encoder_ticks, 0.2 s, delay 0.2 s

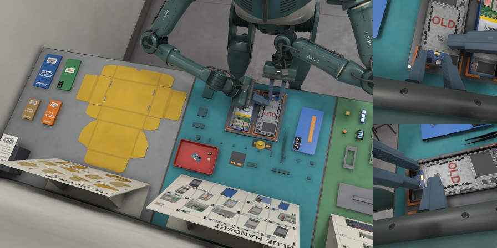R joints 37 39 -70 114 -107 40 -31, 342 36 27, 3 82 -57, 100 -4 0, 0. L joints 58 28 -104 138 17 -104 105, 305 67 30, 57 -3 -82, -5 -100 0, 27. Torso joints 377. Base. Camera 830 98 1178, -28 -27 -92, -24 95 -20
2472,2487,1249,3348,829,2505,1690,0,2713,2361,862,3616,2236,869,3248,27,377,0,0,2048

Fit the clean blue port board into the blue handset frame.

2472,2486,1247,3345,829,2506,1689,0,2712,2361,862,3615,2235,870,3248,0,376,0,0,2048
